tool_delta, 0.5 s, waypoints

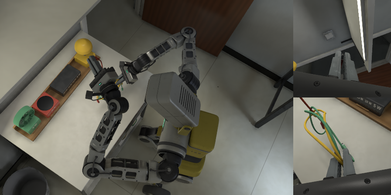R 2 1390 703, -63 73 -25, -40 -2 92, 6. L -98 952 571, -53 -9 85, 51 -83 23, 7. Base. Camera 1516, 11 91 41, 99 -12 0

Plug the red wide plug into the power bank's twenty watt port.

R500500500500500500499 L496492495500500500493 B500500500
